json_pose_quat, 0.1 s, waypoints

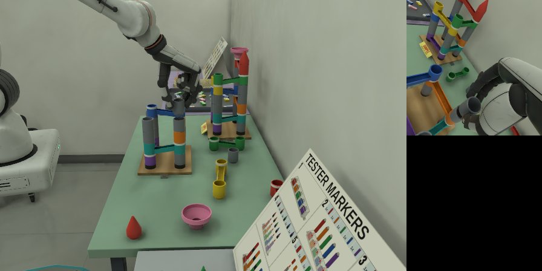R 571 25 241, -1 3 -100, 96 28 0, 30, tips 22 40 176, 34 92 178, 9 91 178, -15 60 80, -31 60 72. Base. Camera 359 -988 556, 26 89 -38, 96 -28 0
{"arm": {"position": [0.571, 0.025, 0.241], "rotation": [0.011, -0.600, -0.800, -0.010], "gripper": 0.030, "thumb": [0.022, 0.040, 0.176], "index": [0.034, 0.092, 0.178], "middle": [0.009, 0.091, 0.178], "ring": [-0.015, 0.060, 0.080], "little": [-0.031, 0.060, 0.072]}, "base": [0.000, 0.000, 0.000]}

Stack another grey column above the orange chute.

{"arm": {"position": [0.571, 0.025, 0.239], "rotation": [0.009, -0.594, -0.805, -0.009], "gripper": 0.016, "thumb": [0.023, 0.054, 0.173], "index": [0.033, 0.086, 0.176], "middle": [0.009, 0.084, 0.175], "ring": [-0.015, 0.061, 0.080], "little": [-0.030, 0.059, 0.072]}}
